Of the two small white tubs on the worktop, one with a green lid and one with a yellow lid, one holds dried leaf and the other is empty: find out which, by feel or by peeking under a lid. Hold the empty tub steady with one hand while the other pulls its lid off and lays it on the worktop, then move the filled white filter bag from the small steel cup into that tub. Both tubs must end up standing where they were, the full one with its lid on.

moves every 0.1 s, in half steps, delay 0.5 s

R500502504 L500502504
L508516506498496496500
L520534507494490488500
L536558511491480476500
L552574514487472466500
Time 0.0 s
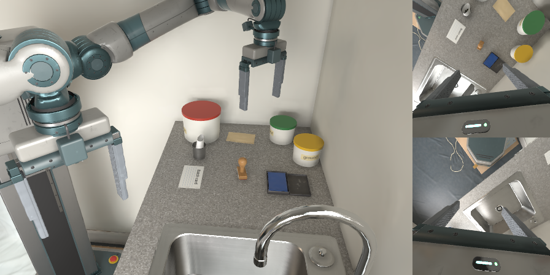C533 R448603350500600500578500562128e368551326 L540609469500600500578500562128e497548544

L555576516487472464500e505612534
L544562513487478470500e511634520
L534546507489484476500e514660498
L528538511491484480500e512662484
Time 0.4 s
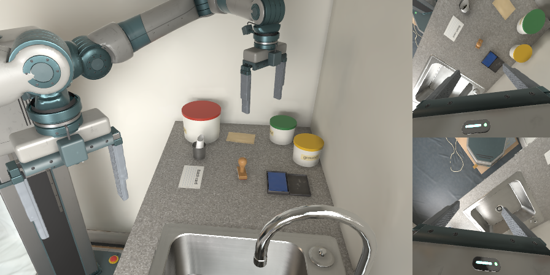C533 R448603350500600500578500562128e368552326 L542612469504600499576498565128e498550545

L525542521493482482500e500638486
L523542525493482482500e490592496
L525544525493482478500
L541562529487472466500
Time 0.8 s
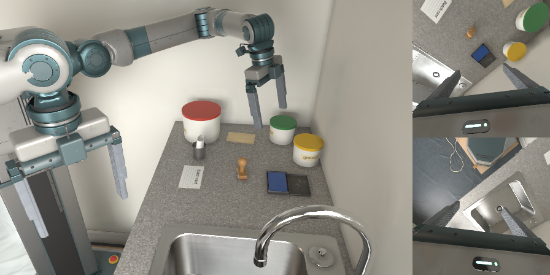C533 R448603350500600500578500562128e368552326 L551623470523597493564490576128e498570552

L559584540483462453500
R500500504 L568598552478452443500
L568600564476450439486
L562596574476448439500
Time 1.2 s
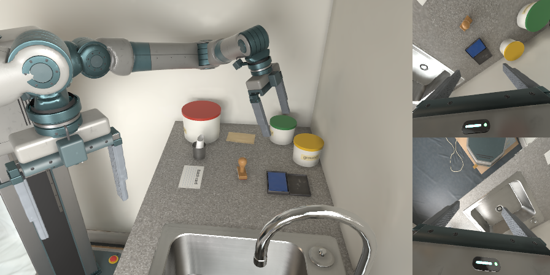C533 R448603349500600500578500562128e368552326 L555629471535593491555487583128e499599549

L556592580478450441500
L548586581480456445500
L540580577482462451500e405604475
L506508508500498500500
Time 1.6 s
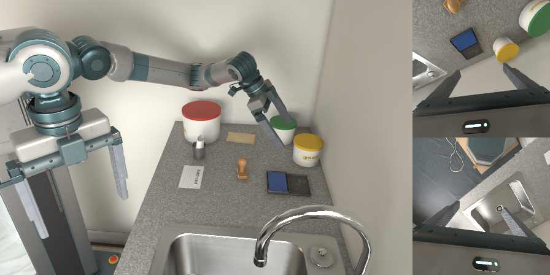C533 R448603350500600500578500562128e368552326 L565643477560580493531485594127e489622551

R506500508 L508508510
hold
hold
hold
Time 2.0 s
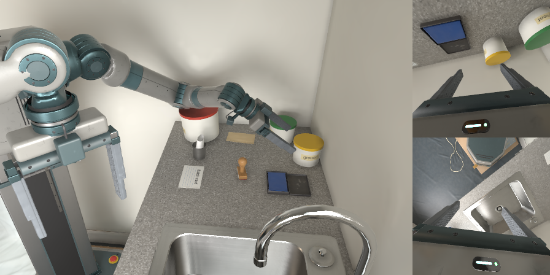C533 R447603349500600500578499562128e368551326 L572653486579562501507489599114e473642552

L502504506500500500500e514486498
Le516476506
L502504504e520468509
R500498506 Le520464511
hold
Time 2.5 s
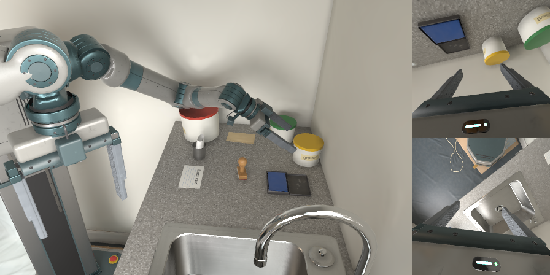C533 R447603350500600500578500562128e368552326 L573653487579562502507489599114e474642552

hold
hold
hold
R500500504 L500500504
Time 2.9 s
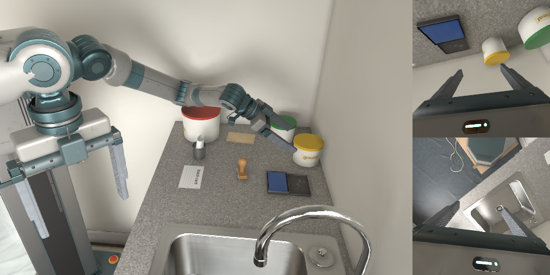C533 R448603350500600500578500562128e368552326 L573654487579562502507489599114e474640554

R500492504e502490502 L500492504e510484494
R500476504e502476502 L500476504e510470494
R500458504e502458502 L500460504e512454494
R500444504e502448504 L500446504e514442494
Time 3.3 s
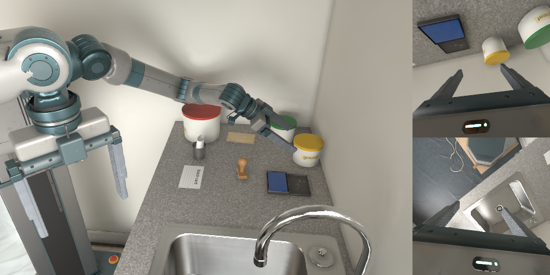C533 R448602350500600500578500562128e368551326 L573653487579562502507489599114e475637555

R500440504e502444504 L500442504e514438494
R500442504e502444502 L500444504e514438494
R500448504e502448502 L500448504e512440494
R500448504e502448502 L500450502e512442494
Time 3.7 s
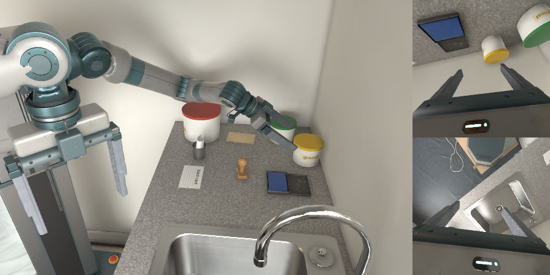C533 R448600350500600500578500562128e368550326 L573650487579562502507489599114e475636555

R500452504e502450500 L500452502e512444494
R500454504e502452500 L500454504e510444494
R500452504e502450500 L500452504e510442494
R500454504e502450500 L500456504e508442494
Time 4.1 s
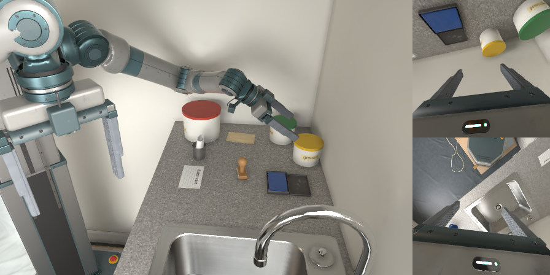C533 R448589350500600500578500562128e368540326 L573640487579562502507489599114e476627555

R500462504e502456498 L500466504e508448494
hold
L500496504
hold
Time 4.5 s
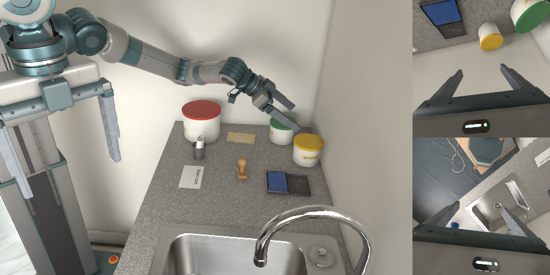C533 R448581350500600500578500562128e368531326 L573631487579562502507489599114e476618555

hold
hold
L500522512498498496500
L501546520498494492500
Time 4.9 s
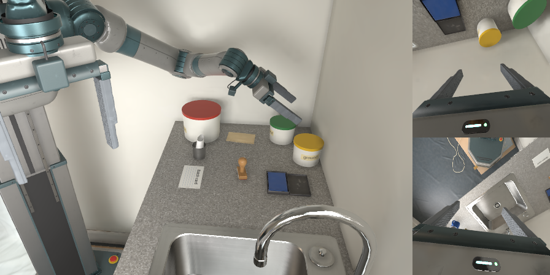C533 R448575350500600500578500562128e368524326 L573625487579562502507489599114e475610555

L503572532496490486500
L503586538493486482500e444560490
L505600542491484480500e433570484
L507608544491484478500e429576474
L511612544491484476500e429582464
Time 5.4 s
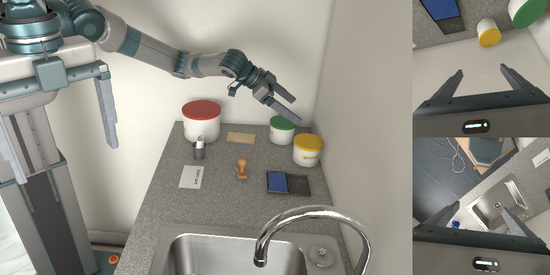C533 R448575350500600500578500562128e368524326 L573627487579561502506489599114e475610555

L515612544491484478500e437578454
L521604537491486482500e452566449
L523594531494490486500e468550451
L523580523498494490500e485534460
